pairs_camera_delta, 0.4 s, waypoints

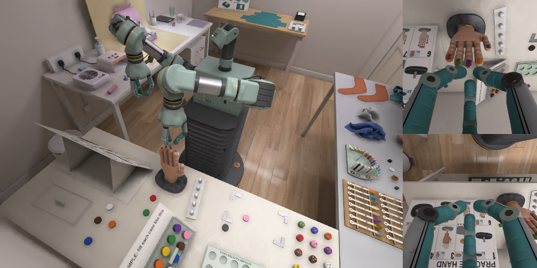R -254 -176 856, -5 68 74, 58 62 -53, 13, tips 0 -14 147, 13 7 147, -13 7 147. L -110 26 729, -12 78 61, 99 3 15, 13, tips 0 14 146, 12 -7 147, -13 -7 147. Base. Camera 844, 6 -68 -73

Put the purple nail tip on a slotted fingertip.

R: position x=+0 y=+0 z=+0 grip=+1 thumb thumb_x=+0 thumb_y=+0 thumb_z=+0 index index_x=+0 index_y=-1 index_z=+0 middle middle_x=+0 middle_y=+0 middle_z=+0 | L: position x=+11 y=+7 z=+1 rotation rx=-2.1 ry=+15.9 rz=+19.3 grip=+1 thumb thumb_x=+0 thumb_y=+1 thumb_z=+0 index index_x=+0 index_y=+0 index_z=+0 middle middle_x=+0 middle_y=-1 middle_z=+0 | base forward=+0 left=+0 turn_left=+0.0
